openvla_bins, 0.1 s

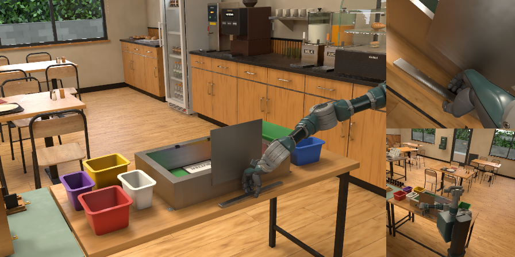R 234 256 1595, -1 96 28, -59 -23 77, 35, tips 15 22 125, 21 72 125, 4 72 126, -12 73 122, -27 74 109. Base. Camera 756, -4 -95 -31

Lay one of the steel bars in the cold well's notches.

129 129 129 128 127 126 84 128 131 128 128 126 128 129 125 128 128 125 128 128 127 128 128 128 128
